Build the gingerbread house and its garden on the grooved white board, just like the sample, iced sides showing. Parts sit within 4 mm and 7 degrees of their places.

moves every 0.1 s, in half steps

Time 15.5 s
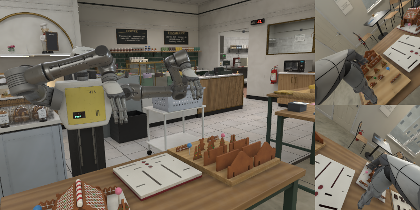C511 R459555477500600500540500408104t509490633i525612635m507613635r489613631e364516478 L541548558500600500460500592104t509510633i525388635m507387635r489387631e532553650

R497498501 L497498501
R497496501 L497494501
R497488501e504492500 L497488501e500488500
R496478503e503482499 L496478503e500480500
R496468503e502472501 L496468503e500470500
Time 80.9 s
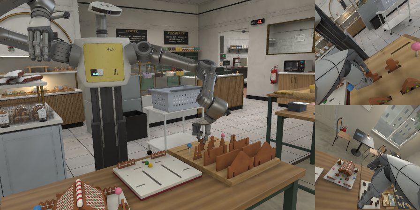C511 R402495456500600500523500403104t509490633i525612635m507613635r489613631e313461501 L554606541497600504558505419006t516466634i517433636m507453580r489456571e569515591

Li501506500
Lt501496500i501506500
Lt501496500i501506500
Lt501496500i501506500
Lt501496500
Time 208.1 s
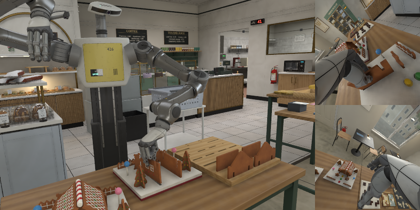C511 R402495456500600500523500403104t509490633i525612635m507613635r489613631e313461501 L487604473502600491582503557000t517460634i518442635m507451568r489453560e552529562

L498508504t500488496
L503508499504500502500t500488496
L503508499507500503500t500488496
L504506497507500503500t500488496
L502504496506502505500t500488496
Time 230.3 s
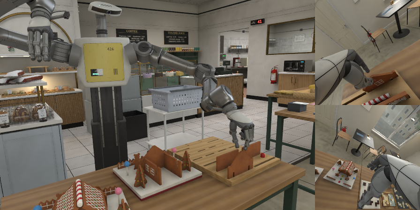C511 R402495456500600500523500403104t509490633i525612635m507613635r489613631e313461501 L582590476503600495442506581010t515468635i516431636m507453580r489457571e566521587

L499526502
L500528500
L500530500
L497526501
L497518501
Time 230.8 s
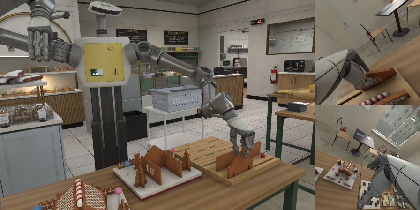C511 R402495456500600500523500403104t509490633i525612635m507613635r489613631e313461501 L583598476503600496442505581010t515468635i516431636m507453580r489457571e563526586

L497510501t500497500i500502500
L499504502t501494500i501505500
Lt501494500i501505500
Lt501494500i501506500
Lt501495500i500505500
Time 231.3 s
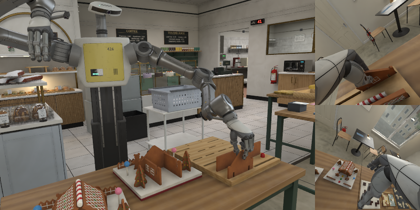C511 R402495456500600500523500403104t509490633i525612635m507613635r489613631e313461501 L583600476503600496442506581001t517461635i517437636m507453580r489457571e563527586

Lt501495500i500505500
Lt500498499i500502499
Lt500494497i501507497m500500499r500500499
Lt501489496i502511496m500500496r500500497
Lt501486495i502513495
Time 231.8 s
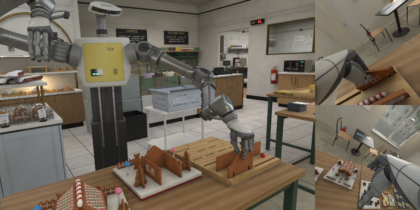C511 R402495456500600500523500403104t509490633i525612635m507613635r489613631e313461501 L583600476503600496442506581000t517459634i517440635m507453579r489456570e563527586

Lt501487496i502512496m500500497r500500497
Lt501487496m500500497r500500497
Lt501487496m500500497r500500497
Lt501488496m500500497r500499497
Lt501488496m500500497r500499497
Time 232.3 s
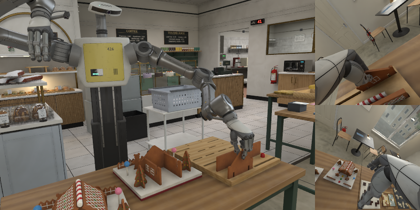C511 R402495456500600500523500403104t509490633i525612635m507613635r489613631e313461501 L583600476503600496442506581000t517459634i517440635m507452574r489456565e563527586

L499494502t501488496m500500497r500499497
L498486504t501488496m500500497r500499497
L496472503t500488496m500500497
L495454502500502500500t500488496m500500497r500499499
L485438499500510500500t500488496m500499498r500499499
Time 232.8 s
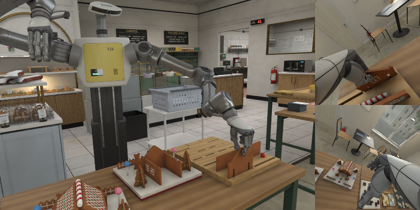C511 R402495456500600500523500403104t509490633i525612635m507613635r489613631e313461501 L582595476503600495442506581000t517459634i517440635m507452569r489454561e564525587

L462430500502530501500t500488496
L439430498502552501500t500488496
L434442495500568500500t500488496e522430499
L440456496500574500500t500488496
L444466496500574500500t500488496
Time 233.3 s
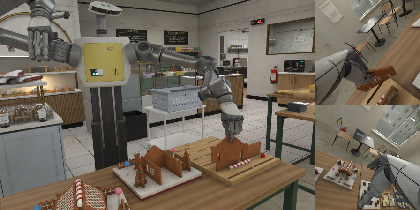C511 R402495456500600500523500403104t509490633i525612635m507613635r489613631e313461501 L569580475502600495486505599000t517459634i517440635m507451568r489454560e570508589

L446472497501574503500t500488496
L448474498501576503500t500488496
L446474497499576502500t500488495
L444476496500574500500t500488495
L441476494502576501500t500488496
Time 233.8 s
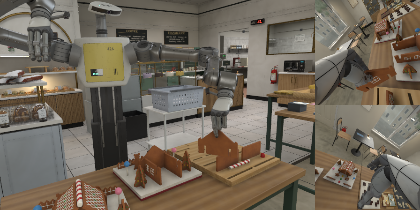C511 R402495456500600500523500403104t509490633i525612635m507613635r489613631e313461501 L556574474499600495551505586000t517459634i517440635m507451568r489454560e570498580

L441476494501576503500t500488496
L441478494501576503500t500488496
L441482494502576501500t500488496
L440484496502576501500t500488496
L438484495502576501500t500488496
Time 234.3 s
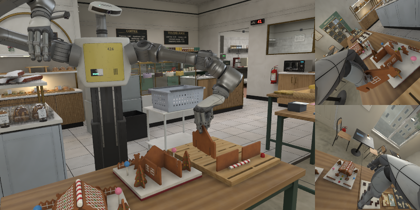C511 R402495456500600500523500403104t509490633i525612635m507613635r489613631e313461501 L541570472496600498594505533000t517459634i517440635m507451568r489454560e563504564

L438484495502574501500t500488496e444502407
L440486496502574501500t500488496
L440486496501576498500t500488496
L440490496501576498500t500488496
L438492495503576499500t500488496i502512495
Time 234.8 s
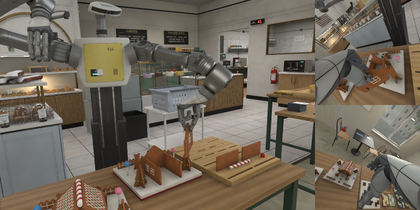C511 R402495456500600500523500403104t509490633i525612635m507613635r489613631e313461501 L526567471495600501594505466000t517459634i517440635m507451568r489454560e549504544

L432494495503574499500t500488496e415496418
L425500496501572498500t500488496e417494428
L425514496501560498500t500487496e421494439
L431528496501542498500t500487496i502512496e430500452
L456532499500524500500t500487496e447512466
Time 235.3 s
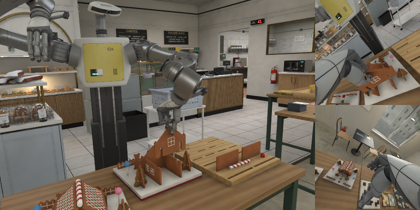C511 R402495456500600500523500403104t509490633i525612635m507613635r489613631e313461501 L508570469497600504561505421000t517459634i517440635m507451568r489454560e531503528

L481528502t500488496e466514482
L497522505t499488496
L502514505t499488496
Lt499488496
Lt499488496
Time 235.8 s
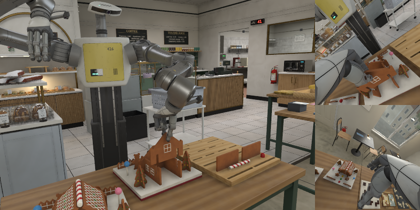C511 R402495456500600500523500403104t509490633i525612635m507613635r489613631e313461501 L505575469497600504557505418000t517459634i517440635m507451568r489454560e528506527

Lt499488496
Lt499488496
Lt499488496
Lt499488496
L502498505t499488496
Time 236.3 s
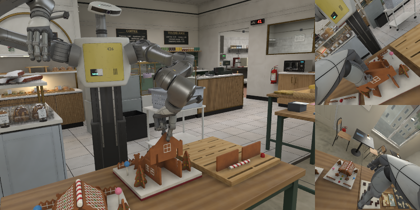C511 R402495456500600500523500403104t509490633i525612635m507613635r489613631e312461501 L505575468497600504557505418000t517459634i517440635m507451568r489454560e528505527

Lt499488496
L502498505t499488496
Lt499488496
Lt499488496
Lt499488496
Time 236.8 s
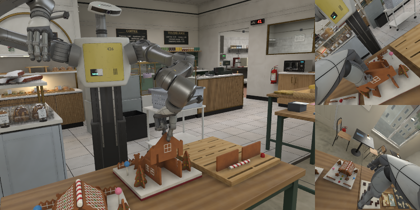C511 R402495456500600500523500403104t509490633i525612635m507613635r489613631e312461501 L506575469497600504557505418000t517459634i517440635m507451568r489454560e528506527

Lt499488496
Lt499488496
Lt499488496
Lt499488496
Lt499488496
Lt499488496
Lt499488496
L499500502500502500500t499488496
L499506502502502501500t499488496
L499510502504502502500t498488496
L499512502t498488496
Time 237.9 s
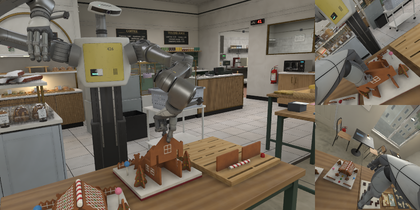C511 R402495456500600500523500403104t509490633i525612635m507613635r489613631e313461501 L506577468496600506556507418000t517459634i517440635m507451568r489454560e526506526

L500510504t498488496
L500512504t498488496
L500516504t498488496
L500522504t498488496
L500524504t498488496
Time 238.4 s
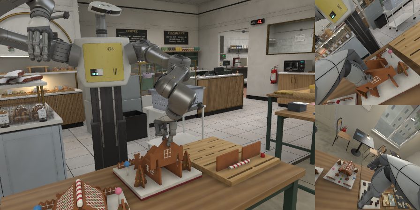C511 R402495456500600500523500403104t509490633i525612635m507613635r489613631e313461501 L506581468496600506556507418000t517459634i517440635m507451568r489454560e523509525

L500524504t498488496
L500524504t498488496
L500522504498500499500t498488496
L499520506t498488496i502513495
L497520505t498488496
